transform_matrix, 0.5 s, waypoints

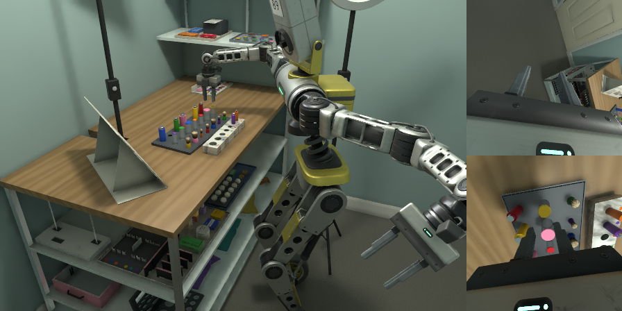R 363 -569 921, 0 0 -100, -89 45 0, 35. L 63 757 1089, 71 4 -70, 45 -80 41, 50. Base. Camera 360 1239 1606, -6 -87 -49, -100 7 0
right matrix: -0.453 -0.891 -0.004 0.363 -0.891 0.453 0.002 -0.569 0.000 0.004 -1.000 0.921; gripper: 0.035
left matrix: 0.538 0.448 0.714 0.063 0.605 -0.795 0.044 0.757 0.587 0.408 -0.699 1.089; gripper: 0.050
base: 0.000 0.000 0.000

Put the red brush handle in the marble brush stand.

right matrix: -0.452 -0.892 -0.001 0.408 -0.892 0.452 -0.004 -0.620 0.004 -0.001 -1.000 0.903
left matrix: 0.538 0.449 0.714 0.063 0.605 -0.795 0.044 0.757 0.587 0.408 -0.699 1.089
